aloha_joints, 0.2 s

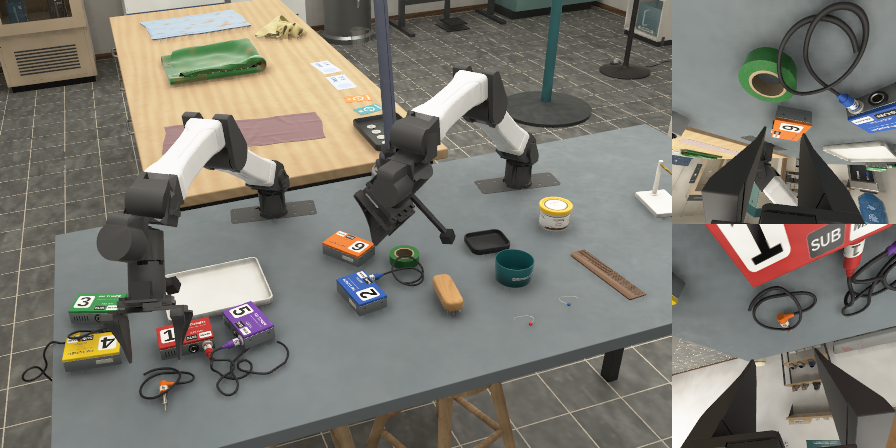R joints -25 54 43 47 78 -17, 607 -535 73, 62 -7 -78, 8 100 -2, 75. L joints 48 49 49 82 52 -90, 326 -95 65, -45 -41 -79, 67 -74 0, 45. Camera 1529 -363 831, -85 12 -51, 17 99 -4
[0.833, 0.862, 0.855, 1.428, 0.915, -1.575, 0.59, -0.444, 0.934, 0.752, 0.813, 1.363, -0.304, 1.00]

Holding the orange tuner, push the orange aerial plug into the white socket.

[0.833, 0.862, 0.855, 1.428, 0.915, -1.575, 0.59, -0.444, 0.917, 0.786, 0.783, 1.366, -0.299, 1.00]
